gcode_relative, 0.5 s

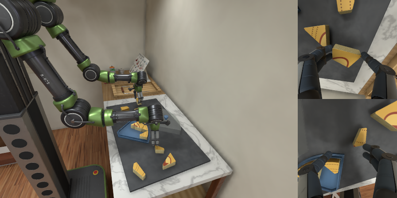R 573 -239 960, 6 -3 -100, -29 -96 1, 76, tips 0 -47 145, 12 45 147, -12 46 147. L 583 214 962, 0 0 -100, -20 98 0, 68, tips 0 42 145, 12 -42 146, -12 -43 146. Base. Camera 323 -819 1585, 28 82 -50, 95 -31 4

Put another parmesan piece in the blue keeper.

T1 G91 G1 X20.6 Y-99.2 Z-9.0 A-0.1 B-2.6 C25.1 S76.4
T2 G91 G1 X-59.2 Y-116.2 Z12.2 A0.2 B-0.1 C-26.2 S52.7
